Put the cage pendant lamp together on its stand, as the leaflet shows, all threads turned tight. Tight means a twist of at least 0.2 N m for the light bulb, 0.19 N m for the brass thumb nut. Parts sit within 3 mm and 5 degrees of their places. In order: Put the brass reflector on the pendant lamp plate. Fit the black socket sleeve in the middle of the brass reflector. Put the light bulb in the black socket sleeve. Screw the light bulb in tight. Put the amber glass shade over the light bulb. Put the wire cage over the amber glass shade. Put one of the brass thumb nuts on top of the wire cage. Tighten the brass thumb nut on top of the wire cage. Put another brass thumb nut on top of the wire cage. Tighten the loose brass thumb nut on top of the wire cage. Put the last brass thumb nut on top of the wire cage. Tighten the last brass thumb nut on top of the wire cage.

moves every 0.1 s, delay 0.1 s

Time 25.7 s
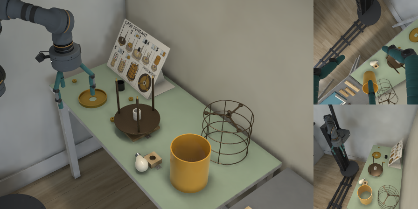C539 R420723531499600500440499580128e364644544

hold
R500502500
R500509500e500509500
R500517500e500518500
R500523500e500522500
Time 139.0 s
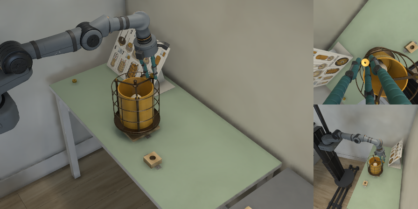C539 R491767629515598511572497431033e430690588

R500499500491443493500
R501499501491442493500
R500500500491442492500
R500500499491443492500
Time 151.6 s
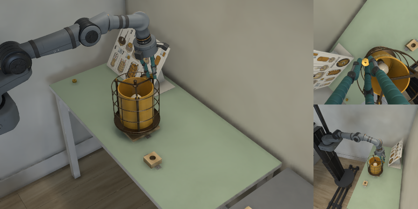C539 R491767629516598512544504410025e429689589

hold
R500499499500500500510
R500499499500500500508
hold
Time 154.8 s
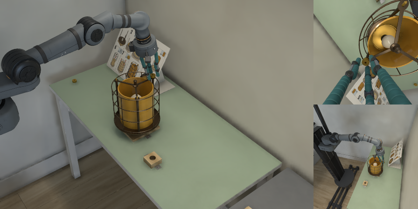C539 R491767628515598512454518413033e434685583

R500501500494467496500
R500500500498488498500
hold
R500500500501504501500
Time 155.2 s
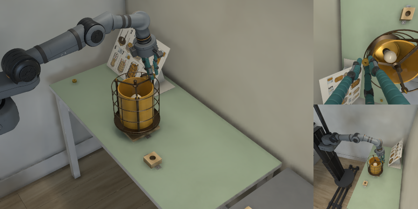C539 R491767629516598512493513401025e434685583

R500500500504524504500
R500500500507546506496
R500500500509556507500
R500500500510557507500e501497498
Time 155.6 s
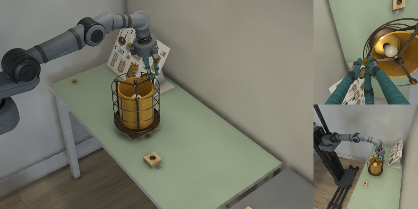C539 R491767629516598511449518416025e434685584

R500501500510558507500
R500501500510558508500
R500500500510558508500
R500500500510558507500
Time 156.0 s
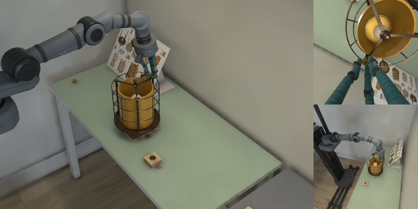C539 R491767629515598511402517487025e434685584

R500500500510558507500
R500500500510558508500
R500500500510558508500e500501499
R500501500510558507500
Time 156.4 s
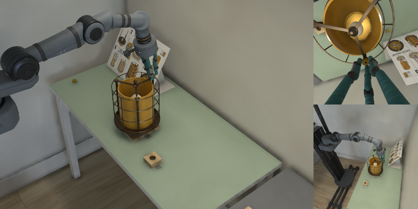C539 R491767629515598511427503568025e434684585

R500501500510557507500
R500501500510558507500
R500501500510558508500
R500501500510557508500
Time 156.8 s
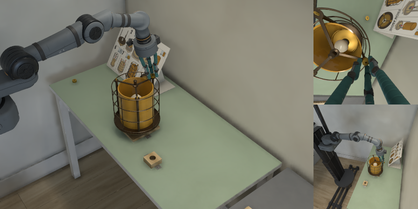C539 R491767629516598512506487599025e433683585

R500501500510558507500
R500500500509558507500
R500500500509558507500
R500500500510558508500
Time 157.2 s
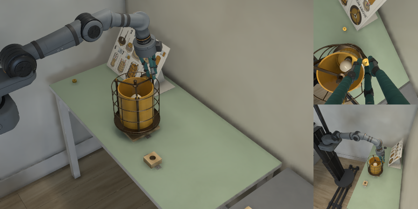C539 R491767629516598512580481557025e432683587

R500500500510558507500
R500500500509558507500
R500501500509557507500
R500501500510558508500
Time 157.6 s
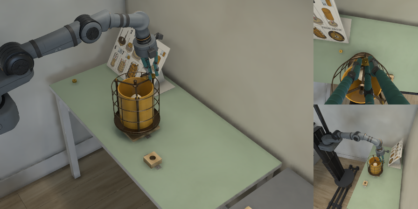C539 R491767629516598511596488473025e430686588

R500500500510558507500
R500500500509554507500
R500500500506534504500
hold
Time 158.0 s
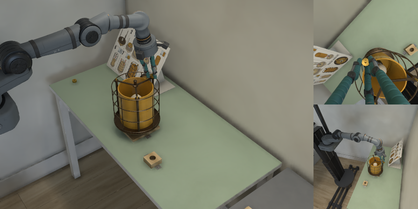C539 R491767629515598512545503411025e430690589

hold
R500500499500500500500
hold
hold
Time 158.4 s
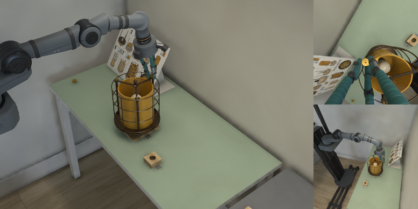C539 R491767629516598512543504410025e430690589

R500500499500500500510
R500500499500500500508
hold
hold
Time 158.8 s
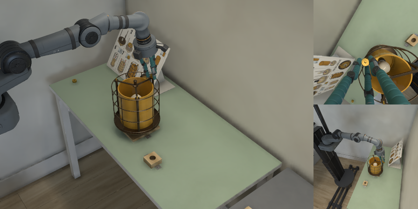C539 R491767628516598512543504410033e430690589

R500499501500496500500
R500499501496477497500
R501499500493457494500
R500499500491448493500
